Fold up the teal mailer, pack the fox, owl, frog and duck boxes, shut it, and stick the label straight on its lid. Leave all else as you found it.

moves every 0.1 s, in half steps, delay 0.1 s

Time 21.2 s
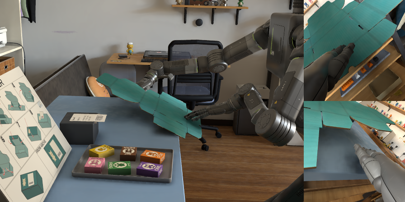C516 R488631684479593471445464425028t555604575i526641601m504653602r482645597l461621588e583581714 L564636621476597506594524477029t556396574i527357597m504347602r483355598l461379588e601603532

R482502433 Lm500503504
R484502443 Lm500502503
R489502467
L497496497m500501501
R499502499 L497480497e487498512
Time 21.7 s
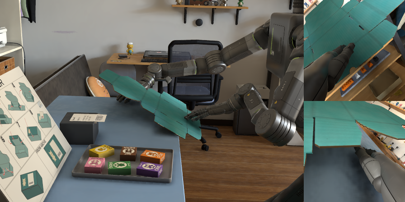C516 R485631670479593471444464426028t555604575i526641601m504653602r482645597l461621588e580581709 L564636621476597506594524477029t556396574i527357597m505348604r483355598l461379588e601603532

L496464499e481498515
L496458499m500499499e481498518
L485464502500500500500m500498498
L452480509502500504500
L423496515502500507500
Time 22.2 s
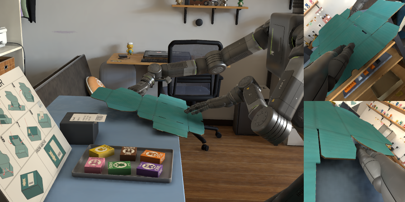C516 R485631670479593471444464426028t555604575i526641601m504653602r482645597l461621588e580581709 L563628621477597506594524477029t556396574i527357597m505348603r483355598l461379588e597601533

L410504517502500507500e466488523
L417508515502500507500e467490522
L440514511503500508500e481496518
L463524505502500507500
L482528503
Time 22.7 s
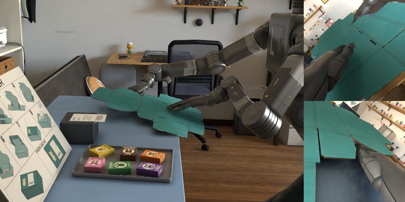C516 R485631670479593471444464426028t555604575i526641601m504653602r482645597l461621588e580581709 L544628625471595507593530478029t556396574i527357597m505347602r483355598l461379588e590598536

L489532501502500504500
L493536499502500504500m500501500
Ri500503495 L494534500
L496524499m501503504
Ri501504494 Lm501502503r500502503
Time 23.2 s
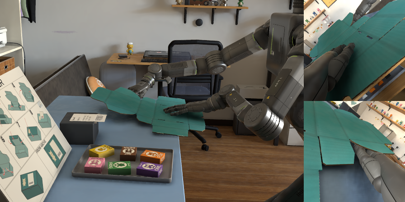C516 R485631670479593471444464426028t555604575i526640601m504653602r482645597l461621588e580581709 L541634626465593508591536478031t556396574i527355595m504344598r482353595l460379587e593600537

Ri501504494 Lr500503504l500499497
Rt501500499i501504493 Li500503503m501505506
R494498498i501504493 Lr500503503l500498497
R477478477500496500500i501503493 Li500503504m502506507r500503504
R456452453501488499500t500501499 Li500503504m502506507r500504505l499498496
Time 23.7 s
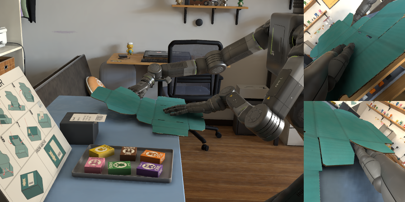C516 R484631670479593471444464425029t555604574i527643598m504653602r482645597l461621588e580581709 L541635626464593508590537479032t556396574i527355595m504344598r482353595l461378587e593600537

R458434439504482498500i500500496 Li500504505m502507508l499498496
R479432442508480497500i500504493 Lr501504504l499499496
R521444458511478494500i500503498 Lm504508509l500501499
R556458470515474492500t502500499i499499504 Lm505508510r502505506l500500499
R572488479518472492500t502500499e526502558 Li501505505m505509510r502506507l500500501
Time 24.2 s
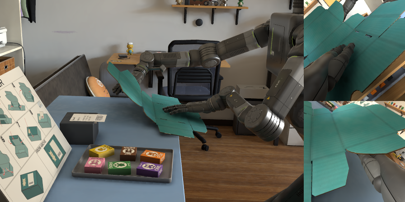C516 R482617658486595473456470416030t554605574i527647590m504653602r482645597l461621588e571572701 L540634626463592509590538480032t556396574i526355595m502343597r481353594l460378585e593600537

R571510477519470490500e521502543 Lm505510511r503506507l500499500
R565524478518476492500t501500500i500499502e521510534 Li501505505m505510511r503506507
R562528475512482495500e526518534 Lr502505505
R558528477504490498500t500500501 Li499504505
R554528475497494500500t499500501 Li499503503m503508508
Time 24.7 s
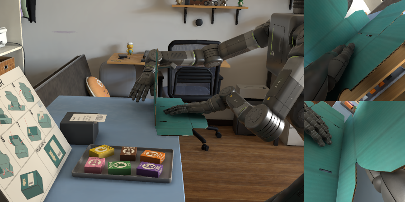C516 R500619653496599485473484405028t553606574i527644596m504653602r482645597l461621588e575573710 L541634626463593509590538479028t556396574i528358598m505347603r483356599l460377585e593601537

R544530475493498502500t503498501 Li499503503
R535534475490500502500 Li499502502m503507507r501503503
R520536483492500503500t506497501 Li498503503
R508536491t510496501 Li498502503r501502503
R498526496t508497501 Li498501502
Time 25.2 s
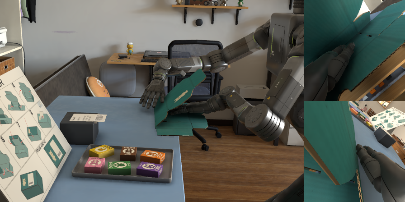C516 R509626648495597478474477406028t551606574i527644596m504653602r482645597l461621588e583581714 L541634626463593509590538479028t556396574i527358598m505347603r483357599l460377585e593601537

R499522499t509496502 Lm503506507
Rt509495503 Lr501502503
Li499501501m503506507r501502502
R499514499 Li499502502m503509508
Rt510494503 Li499502502m503510509
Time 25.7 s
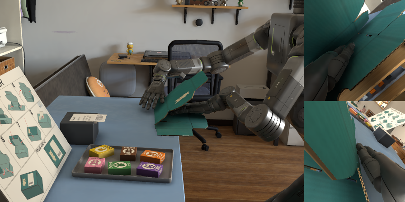C516 R509627648495597476473476407027t553607571i527644596m504653602r482645597l461621588e583582713 L541635626463593509590538479029t556396574i527357597m505346602r483356599l460377585e593601537

Rt511493504 Li499501501m503509508e515514513
Lm503506505e534528516
Rt510493505 Lr501501500e544534520
Rt510492505 Lr501501500e532526518
Rt511492506l500499500 Li499500500m502507507r501501499
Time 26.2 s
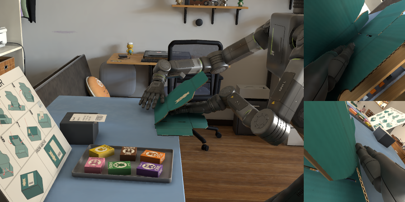C516 R509627647495597476473476407028t554606572i527644596m504653602r482645597l461621588e583582713 L541634626463593508590538479029t556396574i526357598m505348602r483356599l460377585e599605538

Rt510492506
Rt510492506 Li500501500r500501499
Rl499504495 Li500501501m502507508r500503501
Rt508493506 Lr500502501
R500514503t509493506 Li500502502
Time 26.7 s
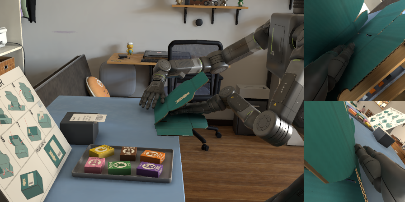C516 R509627647496597476472476407029t555604574i527644596m504653602r482645597l461619589e583582713 L541635626464593509590537479030t556396574i526356596m504346601r483356596l460377585e601606539

R489494509507496504500 Lm503507508r500501501
R476472519510496504500t510492505 Li501502502r500502502
R452462527511498502500t510492504
R434468530t507495501 Lr500502503
R424490529t508496499
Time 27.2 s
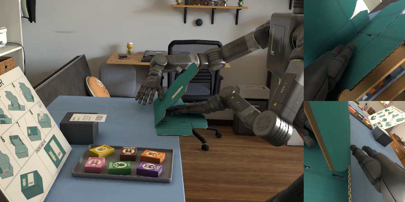C516 R503621651496598481474480406036t562598579i527644596m504653602r482645597l461621588e579578712 L541635626464593508590537479030t556396574i527356596m505346601r483356596l460377585e601606539

R428510530499500501500t500501499 Li500503504
R453522547496500502500t497503499 Lm502508508r500502503
R482524569495500503500t494505497 Lr499502504
R506526593495500503500t495505497 Li500502503m501508508r499503504
R518524601495500503500t494505497 Lr499503504
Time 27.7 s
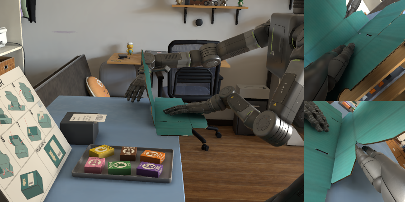C516 R493624664494597478474477406033t561600577i527644596m504653602r482645597l461621588e572572704 L541635626464593509590537479029t556396574i527357597m505346602r483356598l460377585e601606539

R523524603493500502500t495503498 Li500502502r499502502
R523520595493500502500t497502499e529500549 Lr499502503
R515514564 Lr499501502
hold
R497502500t501500500
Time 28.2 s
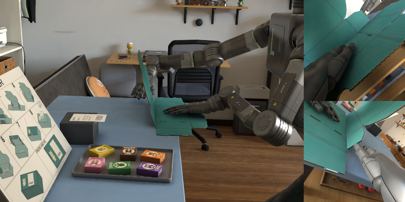C516 R498628686492596473474472408029t555604574i527644596m504653602r482645597l461621588e577573714 L541635626464593508590537478029t556396574i527356597m505346602r482355598l460377585e601606539

Lr500504504
Rt499500500 Lr500504505
Rt497501500 Lm501508509r500503503
R497502497 Lr500502502
R508504497500504500500t499500500 Lr500503503
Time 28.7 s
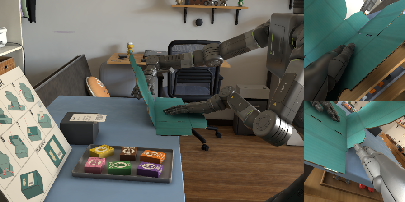C516 R498628686493596473474472407029t555604574i527644596m504653602r482645597l461621588e577573713 L541635626464593509590537478029t556396574i527357597m505346602r482355598l460377585e601606539

R531506492500510500500t502499500 Lm500507508r500501500
R553508491500514500500t502499500 Lm500507507r500501501
R566504486500516500500 Lm500506507
R577490480501516499500l500499500 Lm501507507
R587478470501516499500 Lm501506507r500502502
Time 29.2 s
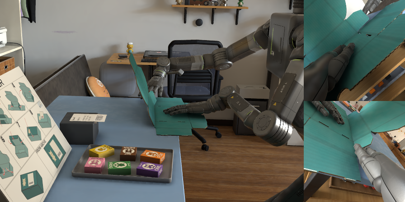C516 R509629684490596475465473410030t555604574i526644596m504653602r482645597l461621588e591579726 L541635626464593509590537478030t556396574i527356596m504346601r482355597l460377585e601606539

R591472458501514499500i501499500 Li500503503m500508508
R583476442504514498500l499504495e569474558 Lm500507507
R564482428505520497500i503500499
R542490422505526494500i503499501 Lm500508508
R521496419504530496500i501501500 Lm500509508
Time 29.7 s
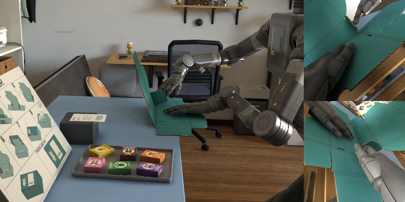C516 R529623672488597481450477417029t556604574i527643597m503653603r482645597l461620589e609576740 L541635626464593509590537478030t556396574i527357596m504346601r482355597l460377585e601606539

R504502420504534496500 Li500503504r500502503
R491508428504536496500
R485508441504532496500i499500500m501501499 Lm500508508
R487504467503520497500 Li500503503m500507508r500501501
hold
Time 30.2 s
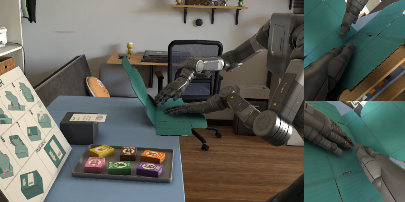C516 R529624655487598487428482433030t556604574i527643597m504654602r482645597l461621588e605583734 L541635626464593509590537478029t556396574i527357597m504347601r482355598l460377585e601606539

Lm500508508
Lm500509510r500502502
hold
hold
R529484507503498497500
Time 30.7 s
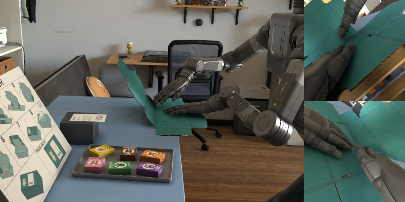C516 R529624655487598488427482434030t556604574i527643597m505654601r482645597l460621588e604584732 L541635626464593509590537478029t556396574i527357597m504346602r482355597l460377585e601606539

R556464512504496496500m499499500 L501510496
R560450510504490496500 L501486496m500509509
R540448500504484496500 L502456491498502490500
R502446480505476497500 L502430467495508482500i500500501r501500500
R469442462505468497500 L506418439490516472500i500498498m500498498r500499499e455452455
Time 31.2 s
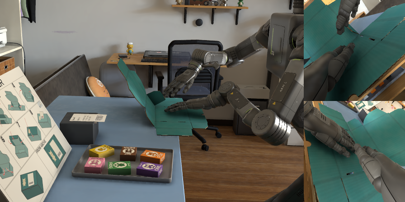C516 R540614657490599490432486428029t556604574i527643597m504653601r482645597l460621588e608578739 L542629625467594508591534477024t556396574i527359600m504354610r482357599l460377585e599605539

R449442449504462496500m500500501 L509416420487522467500i500498498m500493493
R444440448503460497500 L509414417487522467500m500493492
R443442450503460497500 L512416420487522467500i500501500m500495495
R448446454503464497500 L511416421487522467500i500500499
R466466470501476499500 L509422420488524468500i500501500
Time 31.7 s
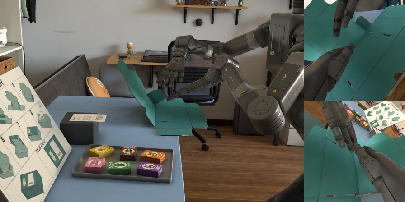C516 R528599645496600491460490409029t556604574i527643597m504653602r482645597l460621588e588573728 L545608606494600500591505458028t556396574i526360601m504346602r482356598l460377585e590590524

R486486485 L501430418488524471500i500496495
L482454412492528479500
L460480409496532489500
L443504404500536497500
R497502497 L436512403500538500500
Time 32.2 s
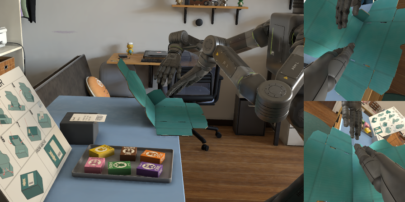C516 R525596643497600491466491406029t556604574i527643597m504653602r482645597l460621588e582570723 L542595585510599492577487438028t556396574i526360601m504346602r482356598l460377585e589575510

Rl500499500 L433516401501538501500
L433516404501538501500
L433518404501538501500
Rl499504495 L433520406503538503500
L434534423507530507500
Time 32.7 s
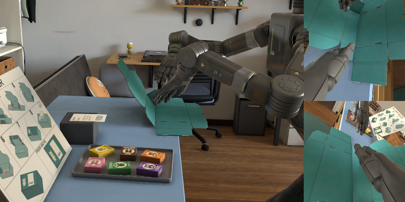C516 R525596643497600491466491406029t556604574i527643597m504653602r482645597l461618591e582571723 L525599561507599491552488416028t556396574i526360601m504346602r482356598l460377585e594569502

L434550447513524509500
L435572477522516511500
L435586498529508515500
L436594512532504515500
L442590523531502514500
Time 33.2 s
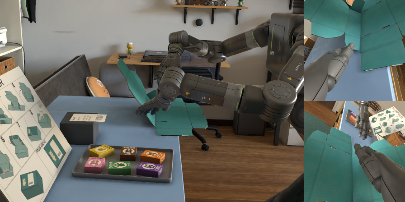C516 R525596643497600491466491406029t556604574i527643597m504653602r482645597l460620588e582571723 L509615554497600509539509408028t556396574i526360601m504346602r482356598l460377585e590575508

L456574547525502511500
L474554565518500510500
L488530550
L496512520503500503500
hold
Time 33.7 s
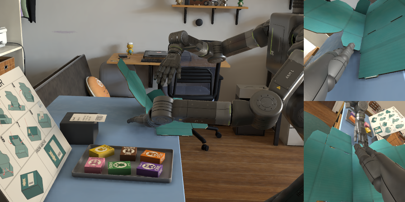C516 R525596643497600491466491406029t556604574i527643597m504653602r482645597l460621588e582571723 L501628566490596525536527411028t556396574i526360601m504346602r482356598l460377585e587585521

hold
hold
Rt503498501i500498502
Rt519481512i499491510m501494506r500492508l500499500
Rt521453530i499481517m501480515r502451523l502480513
Rt499425544i498473521m502464520r506409504l511440511
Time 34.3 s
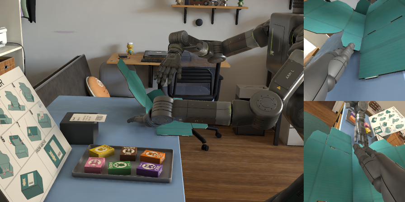C516 R525596643497600491466491406031t562600576i526641600m504652604r482643599l461620589e582571723 L501628566490596525536527411028t556396574i526360601m504346602r482356598l460377585e587585521

Rt456411539i498474516m501463515r507411464l517424481
Rt446430520r505448451l513445458
Rt459459504i499489505m500488503r502486468l510480465
Rt483481497i500498501m500496501l505498486
Rt493492498r500500494l502500495
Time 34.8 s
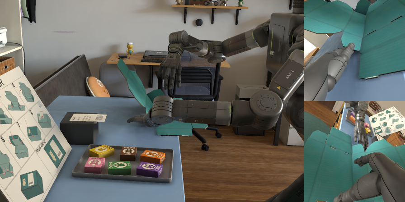C516 R525596643497600491466491406096t526495625i524605625m506608625r490540573l478539566e582571723 L501628566490596525536527411028t556396574i526360601m504346602r482356598l460377585e587585521

R495506493503496500500t493507501i500494501m500494500r500501495l501501496
R493514486504488504500t494512501i500488501m500489500
R490520481507480507500t497513501i500488501m500488500
R490522478508478509500t499509500i500490500m501488500
R489520477506478508500i500490500m501488500
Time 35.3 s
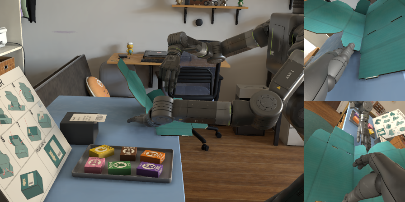C516 R525598641495600494474493404082t515498624i524594626m506596625r490540566l479539560e581571720 L501628566490596525536527411028t556396574i526360601m504346602r482356598l460377585e587585521

R491522476507478507500i500490500m500488500
R490524478507480507500t500502498i500490500m500489500
R490524481507482507500t500508500i500496500m500495500
R492528485505484507500t500511500i500496500m500496500
R495534490t500503500i500497499m500497499
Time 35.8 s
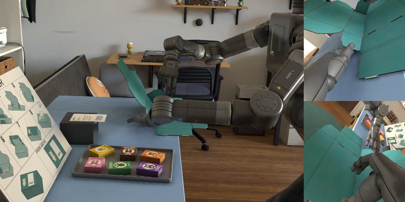C516 R522603636489599499492498400058t515507625i523580626m506580626r490540566l479539560e577572714 L501628566490596525536527411028t556396574i526360601m504346602r482356598l460377585e587585521

R497540495501496501500t501513499i500490499m500490498r500500498l500500498
R497544497t500502500i500499500m500499500r500499500l500499500
R497542497t500508499i500498500m500498500r500500499l500500499
R497538497t499498500i500505500m500505501r500500501l500500501
R499532499t500498500i500503500
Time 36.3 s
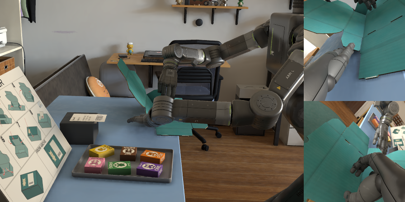C516 R522613635488599499497499400042t515518624i523575625m506575625r490540566l479539559e578575712 L501628566490596525536527411028t556396574i526360601m504346602r482356598l460377585e587585521

R499526499
R499520499 L514504499
R497518497 L547504501
R499518499 L576496508500496500500e574510440
R499524499 L583482520499490499500i501497495
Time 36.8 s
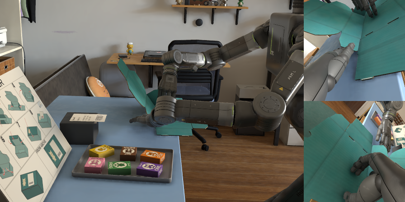C516 R522618635487599499497498400046t515516624i524577625m506578625r490540566l478539560e579578712 L505628566490596525536527411028t556396574i526360601m504346602r482356598l460377585e590586518

R497528500 L580472536497486497500i502496495
R499528501i500503501 L575472548497486497500i502496494
Rt500502500 L560478559497484497500i503496494
Ri501504501 L540488567496478496500i503496494
Rt501503500 L521498572496472496500i503497494
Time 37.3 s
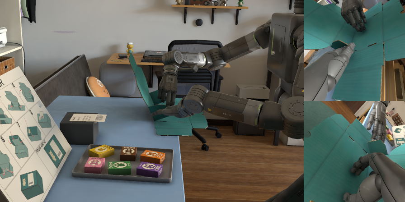C516 R522618634487599499497498400047t515514624i523575625m506578625r490540566l478539560e579578711 L526622575488597521547524415029t556396574i526359600m504346602r482356598l460377585e606585505

Ri501505501 L509506572497470495500i500500499m501501501
L497510564497468495500
Rt500503501i501505501 L487514558494466495500i499501500m501501500
L487514542496472496500i500497496m501499498
Rt500503501i501506501 Li500496495
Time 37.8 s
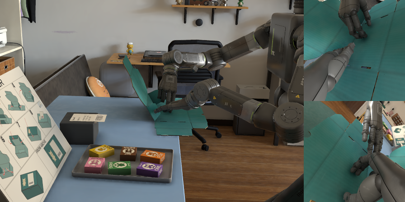C516 R522618635487599499496498400047t515515624i524576625m506578625r490540566l478539560e579578711 L529623592487598513569518430027t556396574i527361602m504348603r482356598l460377585e604593514

Rt500503500 L494504500
hold
hold
hold
Ri500506501 L526484491499502499500m499500501
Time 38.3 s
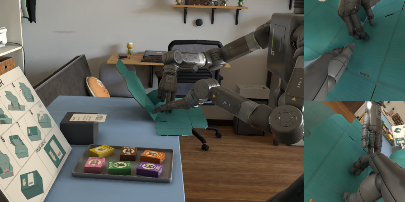C516 R522618635487599499496498400046t515516625i524577625m506578625r490540566l478539560e579578711 L528624595487598511573517434028t556396574i527360601m505347602r482356598l460377585e603595517

L559468485497504497500
Ri500507500 L578462484498504496500
L580472491500504497500
L586492509504502504500
L591512527512498511500m500500499
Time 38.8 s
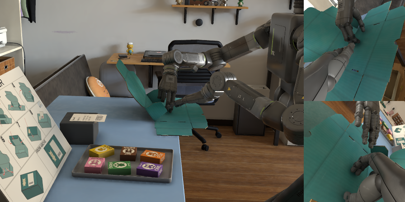C516 R522618635487599499496499400046t515516624i523577625m506578625r490540566l478539560e579578711 L544617593488599511571516432028t556396574i527360601m504347602r482356598l460377585e610592510

R499528499 L596526539516498515500
Ri501507501 L593530542519500517500m500500499
L587538550519502517500
Rt500502500 L583544557517500517500
L576544562511498512500
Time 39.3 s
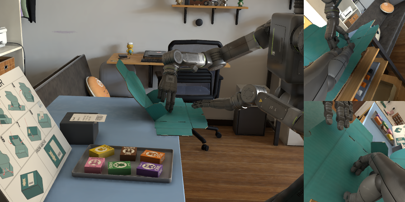C516 R522618635487599499496499400046t515516624i524577625m506578625r490540566l478539560e579578711 L568623605474593525568536436028t556396574i527360601m504347602r482356598l460377585e635598509

L571544565505496507500
L552548559503496505500
L534556549505498507500
L515564534506500505500
L500564524504502504500
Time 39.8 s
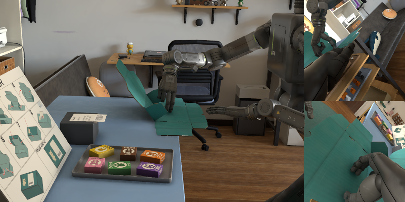C516 R522618635487599499496498400046t515516624i524577625m506578625r490540566l478539560e579578711 L583635620466589530567545440028t556396574i527360601m504347602r482356598l460377585e659606526

L477544514
Ri500508501 L456522504
L448510499
L450506496
L469482496
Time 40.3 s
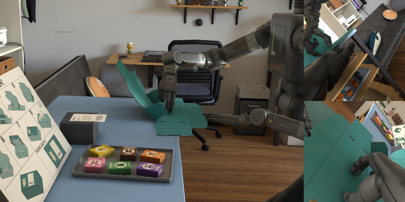C516 R522618635487599499496498400046t515516624i524577625m506578625r490540566l478539560e579578711 L575643623465589531566547440028t556396574i527360601m504347602r482356598l460377585e655609530

L487456497
L494440498
Rt500501500 L489436498500498497500
L479436497497498497500r500498498
L469440499496498496500m500499499
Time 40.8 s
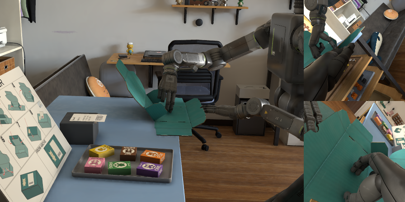C516 R522618635487599499496498400046t515516624i523577625m506578625r490540566l478539560e579578711 L572632622467590530567544441027t556396574i527360601m504348602r482358601l460379587e649610529

Ri501508501 L455450500496496496500r500496496
L446460501496494496500r499494493l500497497
L441474501496492496500r498492491l500497497
L436488500494490495500r497492490l500499499
Ri502509501 L439506500492490491500r496493491l500501501
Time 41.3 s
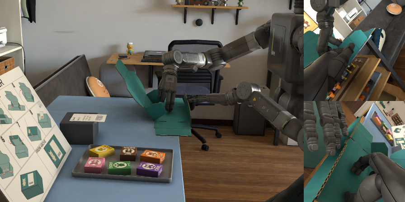C516 R522618635487599498496498400046t515516624i523577625m506578625r490540566l478539560e579578711 L562622623470592525572538442028t556396574i527359601m504347601r486358601l460376584e635613534

L445514499491490489500r495495493l500501501
Rt499500501 L463528499r494495494
L480534498497496495500m500501501r495497496
L491528495r495498497
Lm500501502
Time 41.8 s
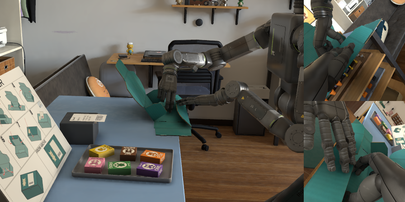C516 R521618635487599499496498400046t515517625i524578626m506578625r490540566l478539560e579578711 L553625623473595519576533444029t556396574i527359601m505345599r483350591l460377585e627615540

hold
Rt499499500 Lr496501502
Li500501500m499504505r496502503
Li500497496e487498499
L494510498m499504506r496504505e463486478
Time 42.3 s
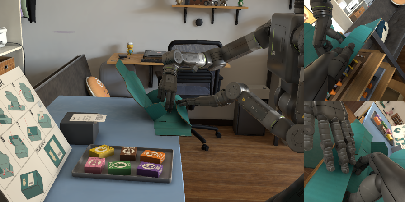C516 R522618635487599499496498400046t515517625i523577626m506578625r490540566l478539560e579578711 L553626623472594519576534444029t556396574i526361603m505344599r482350591l460377585e628615540

Lm500505506r496504505e442476462
Rt499498500i502509500 Lr496505506e435470459
Lr497506507e432468462
Lm500505505r497506507e433464467
Rt499498500 Li500501500m500505505r497507508e451472480
